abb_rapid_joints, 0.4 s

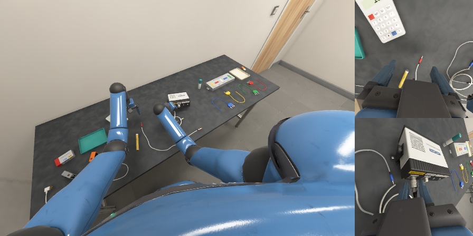R joints -19 23 82 -39 -84 3, 652 -166 83, 48 -50 -72, 6 -80 60, 28. L joints -8 41 69 0 -110 16, 653 134 123, 0 0 -100, 14 -99 0, 94. Torso joints 656. Camera 100 -22 771, 55 -17 -82, -30 -95 0
T_ROB_R: MoveAbsJ [-19.2,22.8,81.7,-39.4,-84.1,3.1], vmax, fine, tool0;
T_ROB_R: g_MoveTo 27.8;
T_ROB_L: MoveAbsJ [-8.2,41.5,68.6,0.0,-110.3,16.1], vmax, fine, tool0;
T_ROB_L: g_MoveTo 94.0;
Set_torso [655.6];

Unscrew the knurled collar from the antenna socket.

T_ROB_R: MoveAbsJ [-4.3,18.7,93.3,1.4,-80.9,16.6], vmax, fine, tool0;
